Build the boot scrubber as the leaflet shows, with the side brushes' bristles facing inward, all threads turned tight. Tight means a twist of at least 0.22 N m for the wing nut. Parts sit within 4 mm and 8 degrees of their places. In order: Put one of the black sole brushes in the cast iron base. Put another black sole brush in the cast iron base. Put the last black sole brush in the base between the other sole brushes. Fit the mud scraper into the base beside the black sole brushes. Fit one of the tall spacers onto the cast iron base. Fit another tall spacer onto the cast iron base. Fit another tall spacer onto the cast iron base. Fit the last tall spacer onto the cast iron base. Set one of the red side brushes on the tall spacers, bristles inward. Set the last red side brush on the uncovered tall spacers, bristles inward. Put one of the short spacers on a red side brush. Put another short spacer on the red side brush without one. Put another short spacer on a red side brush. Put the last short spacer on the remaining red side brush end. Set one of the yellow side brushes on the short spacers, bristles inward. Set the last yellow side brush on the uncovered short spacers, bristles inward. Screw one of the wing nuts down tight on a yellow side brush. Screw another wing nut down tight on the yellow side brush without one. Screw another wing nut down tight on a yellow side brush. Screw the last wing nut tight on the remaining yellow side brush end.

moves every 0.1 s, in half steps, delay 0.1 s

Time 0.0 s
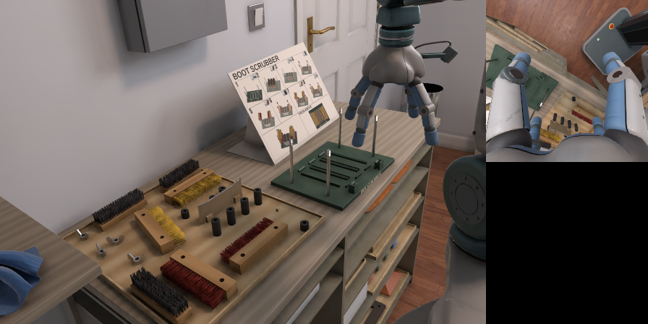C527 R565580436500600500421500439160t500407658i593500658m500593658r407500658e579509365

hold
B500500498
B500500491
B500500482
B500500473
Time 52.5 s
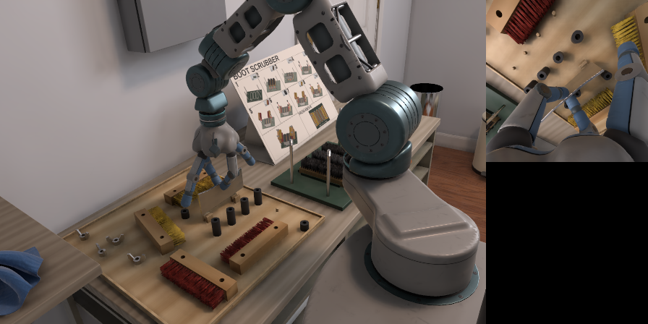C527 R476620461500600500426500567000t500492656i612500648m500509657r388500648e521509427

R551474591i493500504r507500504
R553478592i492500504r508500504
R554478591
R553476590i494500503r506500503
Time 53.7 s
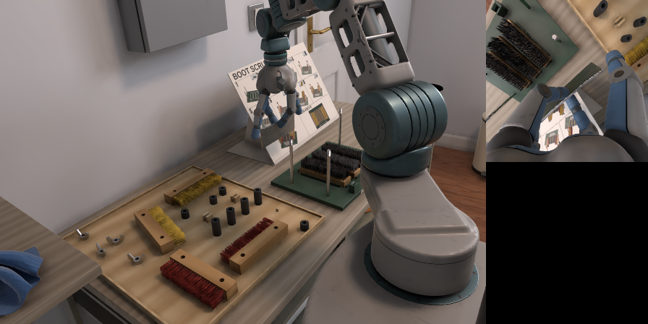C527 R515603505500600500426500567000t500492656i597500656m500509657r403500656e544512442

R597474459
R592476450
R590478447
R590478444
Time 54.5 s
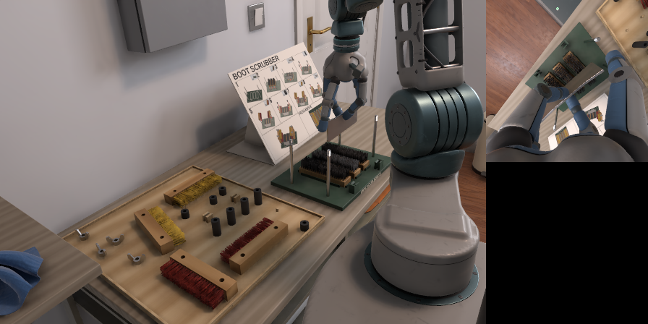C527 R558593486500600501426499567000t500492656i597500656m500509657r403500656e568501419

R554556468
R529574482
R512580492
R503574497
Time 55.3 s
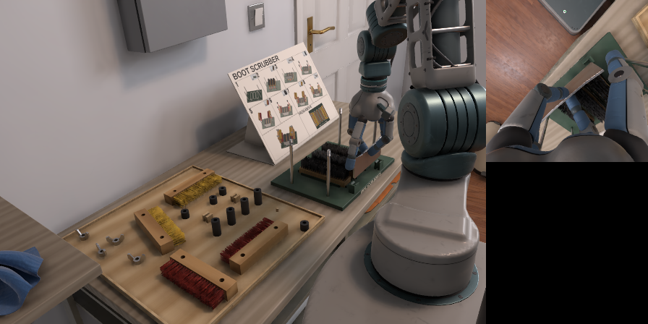C527 R570617479500600500426500567000t500492656i597500656m500509657r403500656e573503425

hold
hold
hold
R501504499
R501510499501500501500
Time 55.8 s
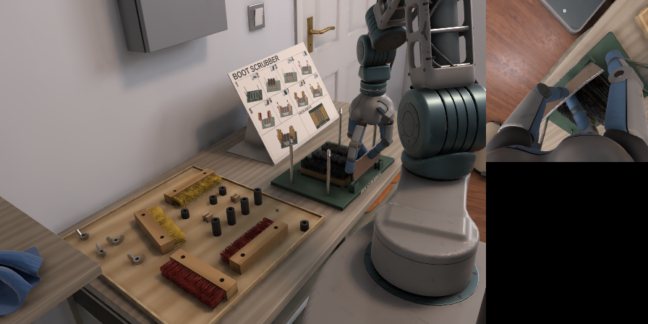C527 R570618479500600500426500567000t500492656i597500656m500509657r403500656e573504426

R501514499
R500512500
R500506500
hold
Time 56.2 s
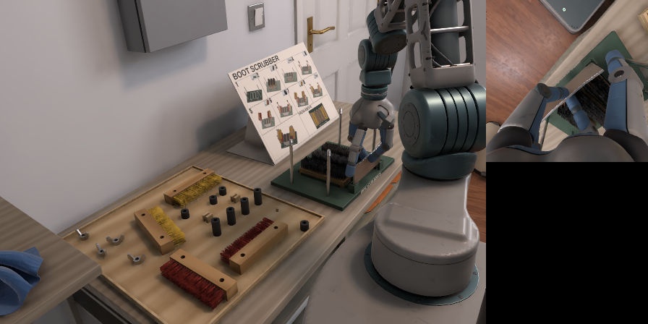C527 R570621479499600501426499567000t500492656i597500656m500509657r403500656e573504428

hold
R500498500501500499500
R500498500503498497500
R499500499504498496500e502500493
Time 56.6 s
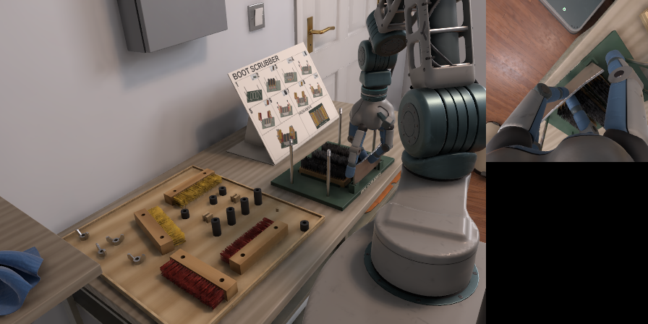C527 R570621479500600501426499567000t500492656i597500656m500509657r403500656e573504428

R497502497504500496500
R497502497
R495502497
R499504499499500501500
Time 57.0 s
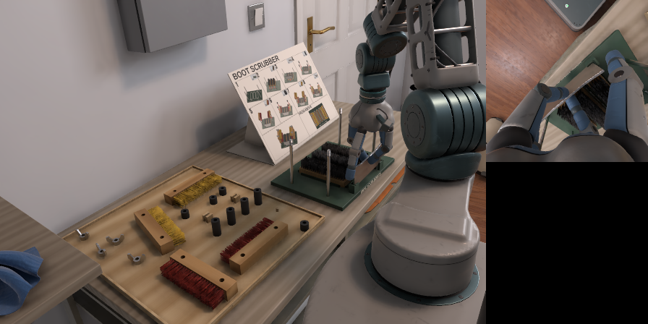C527 R570622478502600504425499567000t500492656i597500656m500509657r403500656e573504427

R503510500497500503500
R504516502496500504500
R503518503496500504500
R501512501
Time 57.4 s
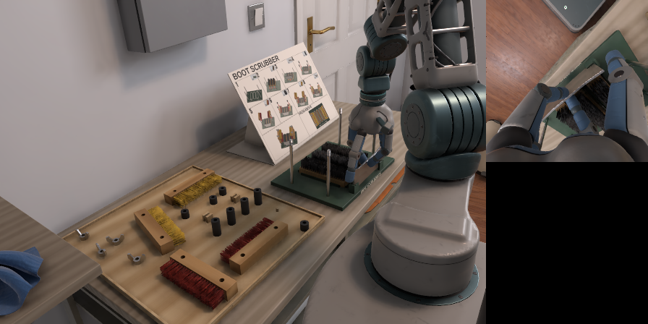C527 R570624478501600502425499567000t500492656i597500656m500509657r403500656e574505429

hold
R500500500
hold
hold
Rt500506497m500489494
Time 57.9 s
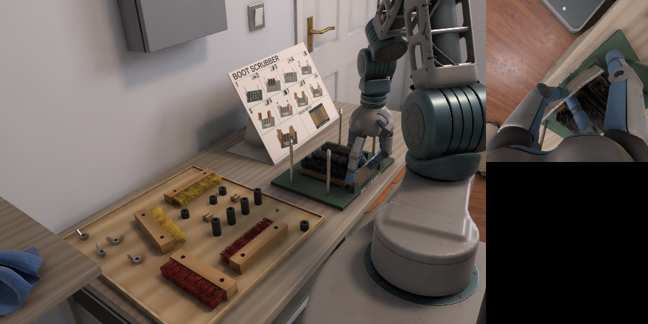C527 R570626479499600501425499567000t500492656i597500656m500509657r403500656e574506431

Rt500501500m500499500
Rt500498500m500502500
R500502500t500496500m500504500
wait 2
Rt500498500i509500495m500502500r491500495
Rt500498500i515500491r485500491
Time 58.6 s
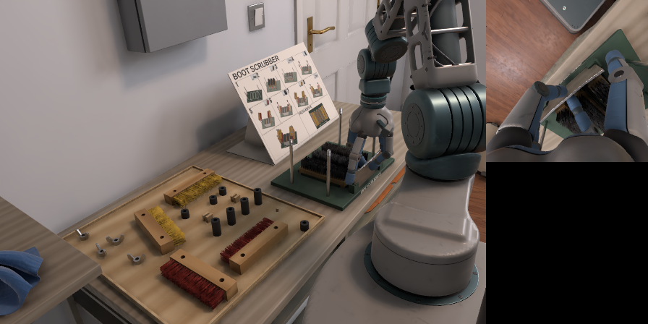C527 R570626479499600501425499567007t500488657i597500656m500513657r403500656e574506431

R500494500t500498500i515500491m500502500r485500491
R500484500i514500491r486500491
R500472500i510500493r489500493
R500464500i509500493r491500493
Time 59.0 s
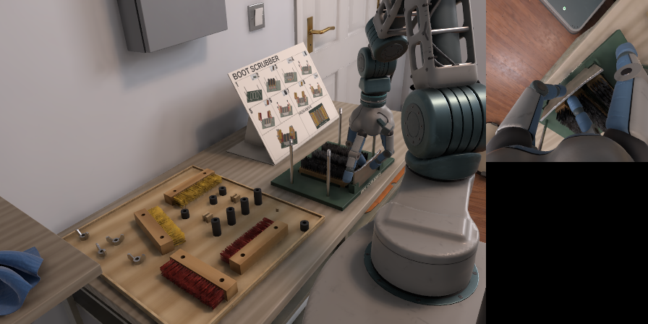C527 R570625479499600501425499567011t500485657i613500647m500515657r387500647e574506430

R500466500i508500494r493500494
R500474500t500499501r495500496
R499486501
R500494500i501500499
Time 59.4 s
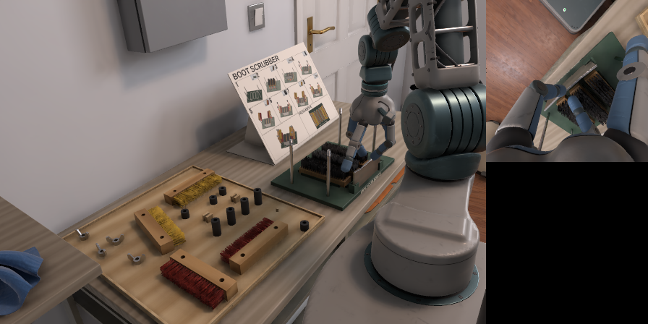C527 R570618479499600501425499567011t500485657i622500640m500515657r378500640e574504425

hold
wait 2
Rm500501501
Rt500489503i496500503m500511504r504500503
Rt500464507i486500510m500537508r513500510
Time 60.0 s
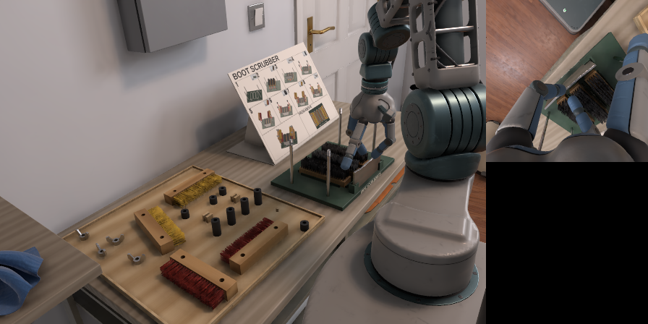C527 R570617479499600501425499567012t500484658i624500638m500515657r376500639e574503425

Rt500443505i477500516m500562504r523500516
Rt500443499i474500516m500566497r526500516
Rt500455493m500548493
Ri489500505m500525493r511500505
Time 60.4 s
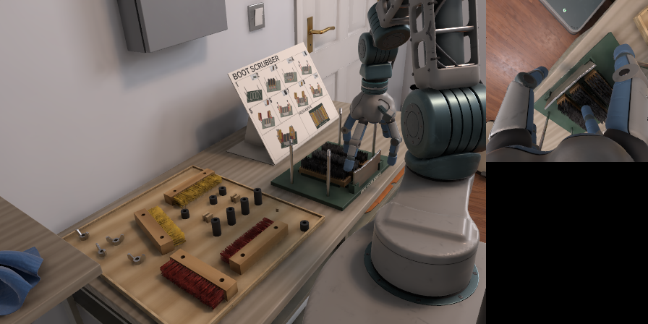C527 R570617479499600501425499567118t500431664i605500652m500568664r396500653e574503425

Rt500489496
hold
R500498500t500505499i494500500m500495499r506500500
R500482500t500512500i488500500m500489500r512500500
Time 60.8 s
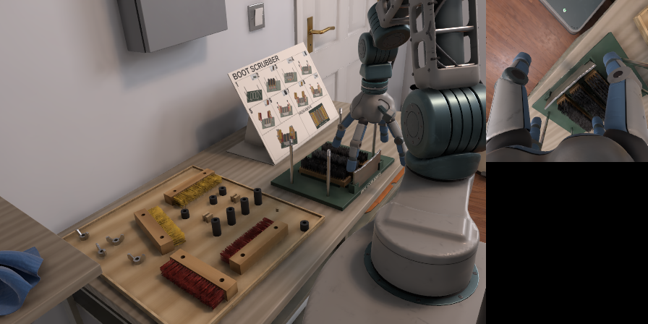C527 R570617479499600501425499567160t500407658i594500657m500593658r407500658e574503425

R497460500i488500500m500488500
R486434496500496500500t500511500i489500500m500489500r511500500
R469420493500490500500t500510500i489500500m500489500r511500500
R438430488500482500500t500510500i489500500m500489500r511500500
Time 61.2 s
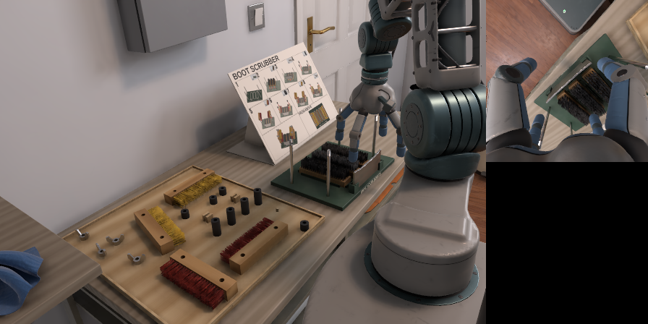C527 R570611479499600501425499567145t500418658i582500658m500582658r417500658e574502420

R412450482499474499500t500510500i489500500m500489500r511500500
R395474478497468500500t500510500i489500500m500489500r510500500
R391490477497466500500t500510500i489500500m500489500r511500500
R391496477500466500500t500510500i489500500m500489500r511500500
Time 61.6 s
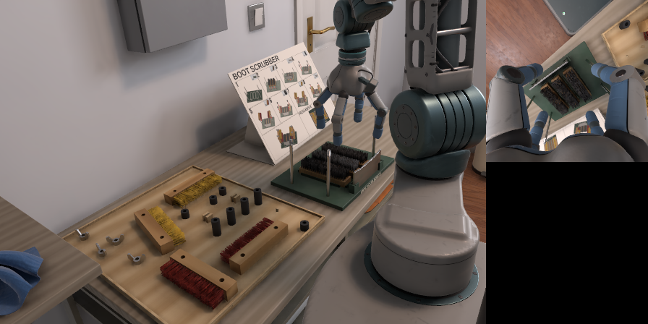C527 R553598475500600501415499552117t500432658i568500658m500568658r431500658e569499412

R390496475500466500500t500510500i489500500m500489500r511500500
R390496475500466500500t500511500i489500500m500489500r511500500
R391498477500466500500t500512500i488500500m500488500r511500500
R389498478499466501500t500512500i488500500m500488500r512500500
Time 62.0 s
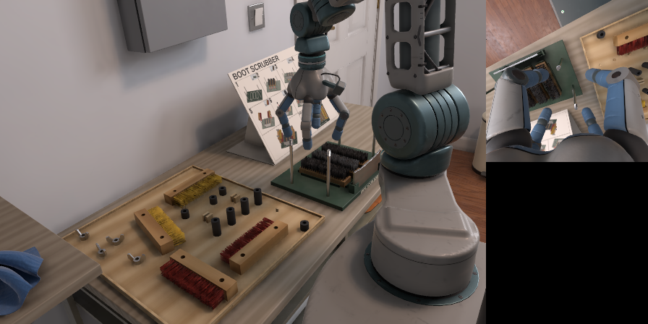C527 R530597470500600501404500529091t500445658i556500658m500555658r444500658e560499413

R391500477499466501500t500513499i488500499m500487499r513500499
R397516477500468500500t500513499i487500499m500487499r513500499
R408538480500472500500t500513500i487500500m500487500r513500500e443512529
R434564486500480500500t500512500i488500500m500488500r512500500
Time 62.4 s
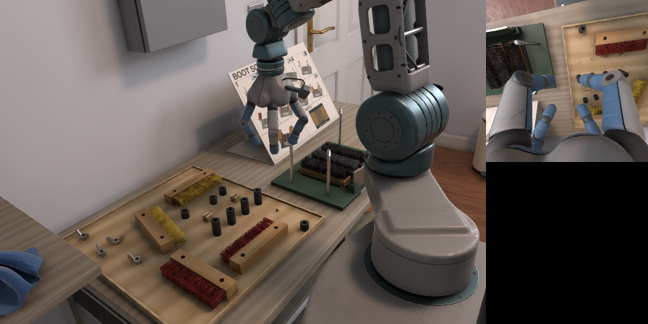C527 R507598465500600500400500505061t500461657i542500657m500541657r458500657e549500416

R464580492499488501500t500505500i489500500m500488500r512500500
R486584496t500506500i495500500m500495500r506500500
R497576500501500501500i495500500m500495500r505500500
R503556500t500504499i496500499m500496499r504500499
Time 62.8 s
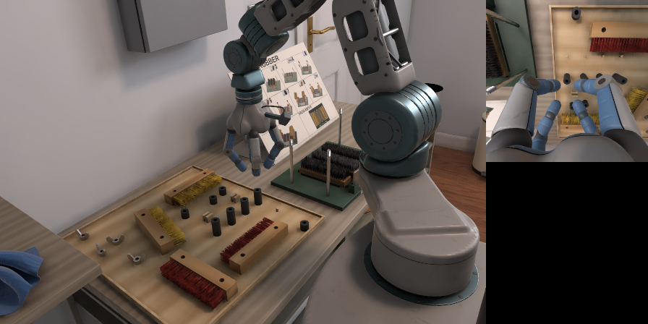C527 R497613462501600499400501494038t500471658i529500657m500528658r471500658e538504424

R503536500t500509496i487500495m500486495r514500495
R503518500t500500499i499500500m500499500r502500500
Rt500498501
hold
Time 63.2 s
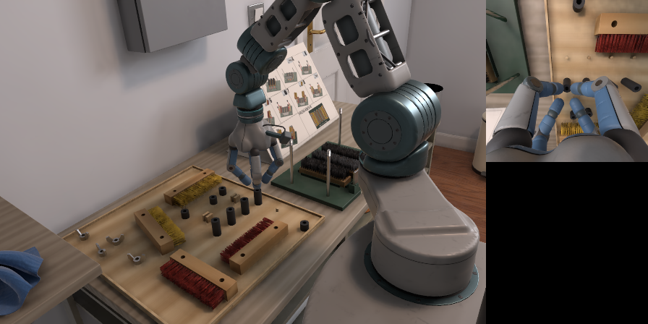C527 R497622462500600500400500495023t500478656i522500655m500521655r479500655e534507427

Rr497500501
hold
R500508500
R500524500m500501500
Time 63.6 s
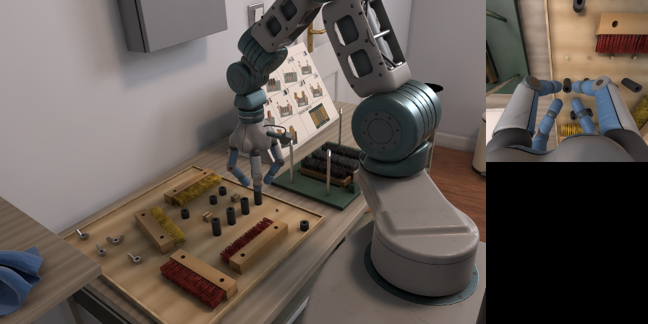C527 R497622463500600500400500495031t500474657i526500657m500525657r475500657e534507427

R499536499
R499534499
R500524500
hold
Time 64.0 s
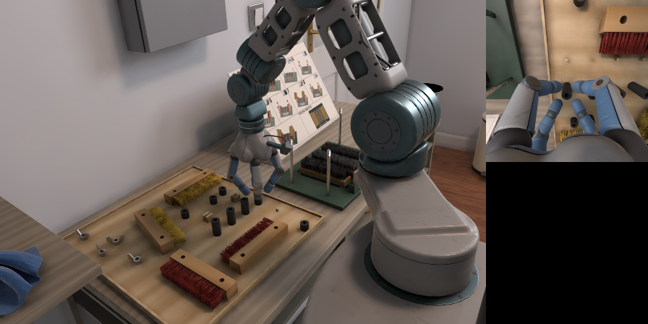C527 R497628462500600500400500495032t500474657i526500657m500526657r475500657e531509430

hold
hold
hold
Rt500505500i496500500m500495500r505500500
hold
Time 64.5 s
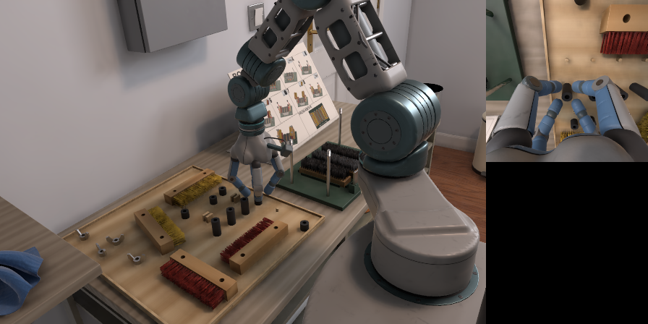C527 R497630462500600500400500495032t500474657i526500657m500526657r475500657e531509430

Rt500505500i496500500r505500500
Rt500505500i496500500m500495500r505500500
Rt500505500i496500500m500495500r505500500
Rt500505500i496500500m500495500r505500500
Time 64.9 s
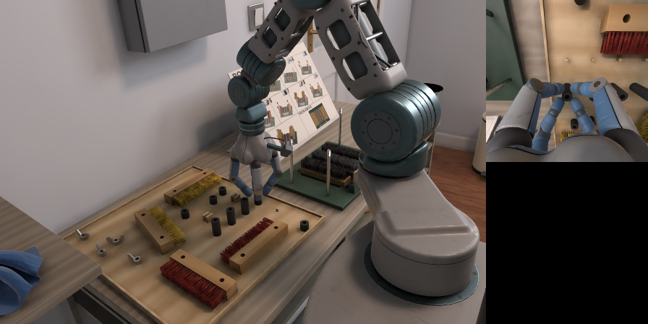C527 R497630462500600500400500495021t500480657i521500657m500521657r480500657e531509430

Rt500501500i496500500m500499500r505500500
Rt500502499i497500499m500496499r503500499
Rt500507496i491500495m500489494r510500494
Rt500512494i484500492m500483491r516500491
R500498500t500513493i482500490m500481489r518500489
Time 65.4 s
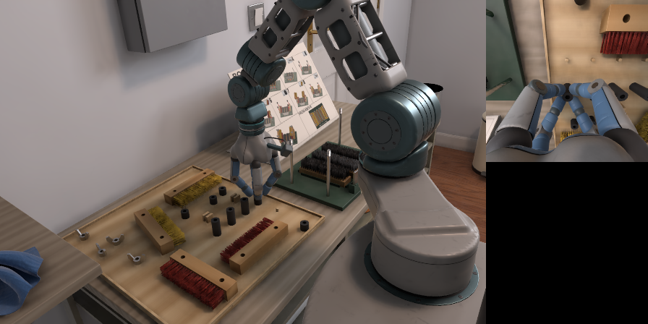C527 R497630462500600500400500495015t500483657i518500657m500518658r484500657e531509430

R500484500t500512494i483500491m500482490r517500491
R500464500
R501438501r516500491
R507418505
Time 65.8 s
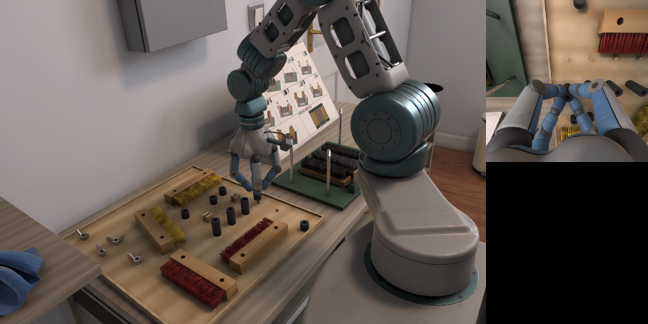C527 R497625462500600500400500495014t500484657i518500657m500517657r485500657e532508429

R519408515
R535410528
R551422540
R564434548
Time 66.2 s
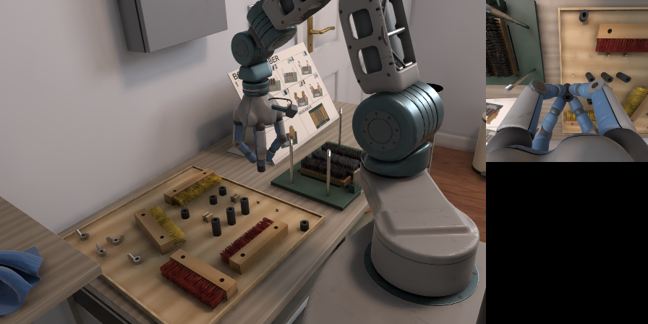C527 R502606467500600500400500495014t500484657i518500657m500517657r485500657e542503422

R569444554
R569452554
R560462546
R547472538
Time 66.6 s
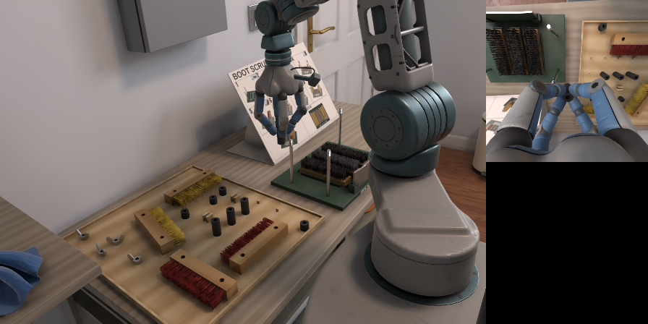C527 R516594477500600500400500495014t500484657i518500657m500517657r485500657e551501421

R527494521
R509514508e506504510
R500516500
hold
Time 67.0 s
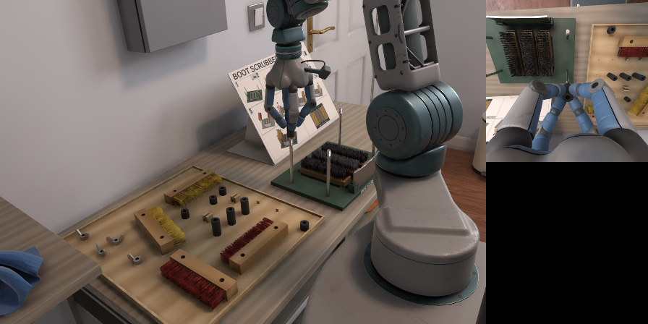C527 R521594481500600500400500495014t500484657i518500657m500517657r485500657e554502423

hold
R499502499499500501500
R500506500497500503500
R503510500497502503500t500511495i482500490m501482490
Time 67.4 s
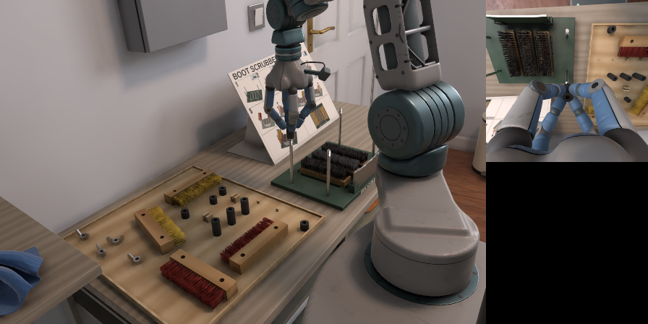C527 R521595481500600499400500495014t500484657i518500657m500517657r485500657e554502423

R500512500497500503500
R500512500
R500510500
hold
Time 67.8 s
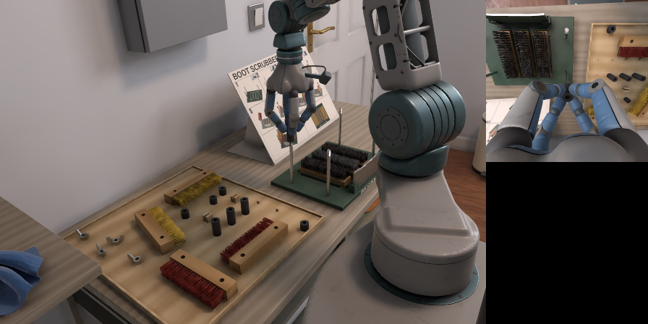C527 R521597481498600498400498495014t500484657i518500657m500517657r485500657e554503425

hold
R500500500
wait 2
R500518500
R500540500501500499500
R500562500m501482490r515500492
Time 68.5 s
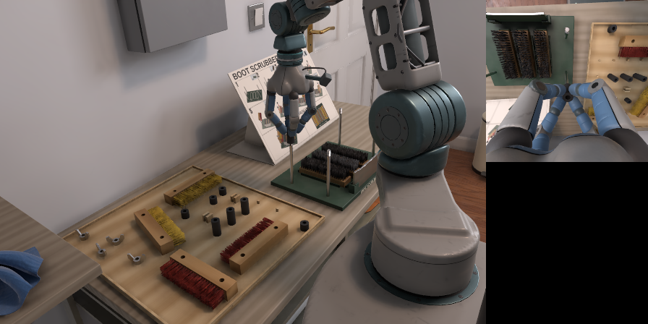C527 R521599481498600498400498495014t500484657i518500657m500517657r485500657e554503425

R500582500t500511494i483500491r516500491
R500588500
R500584500
R500572500
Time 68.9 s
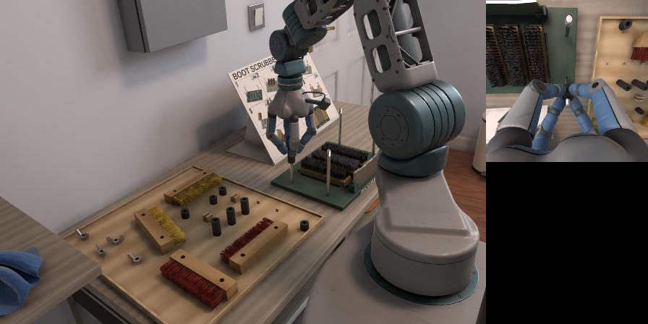C527 R521614481499600498400499495014t500484657i518500657m500517657r485500656e550506432

R500558500
R500538500
R500524500
R500512500
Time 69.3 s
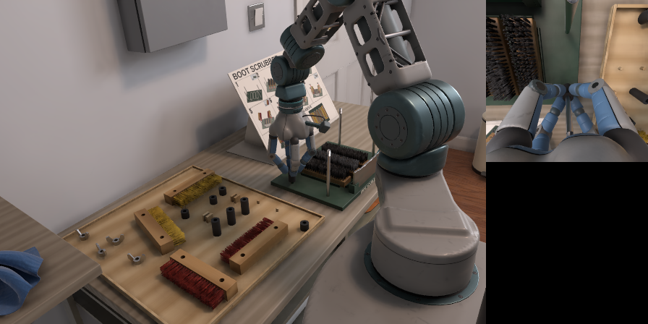C527 R521627481499600498400499495014t500484657i518500657m500517657r485500656e546511438

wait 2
Rt500508496i487500493m500486493r512500493
Rt500503499i496500498m500495498r504500498
Rt500499500i501500500m500501500r499500500
Rt500497500i503500500m500503500r497500500
Rt500495500i505500500m500505500r495500500
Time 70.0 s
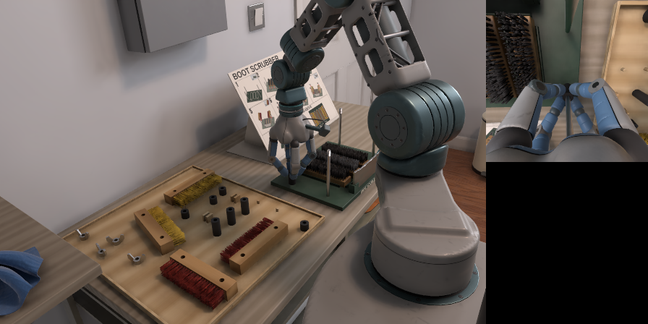C527 R521629481499600498400499495015t500484657i519500657m500518657r484500657e546511439

Rt500492500i508500500m500507500r491500500
Ri505500500
Ri502500500m500503500r495500501
R500498500
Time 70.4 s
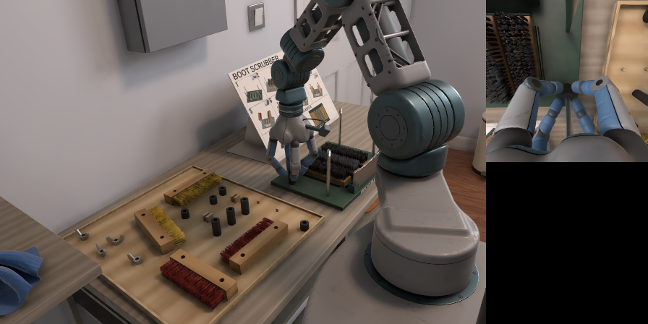C527 R521629481499600498400499495030t500476657i526500657m500525657r476500657e546511439

R500484500
R500464500
R500440500
R500420500
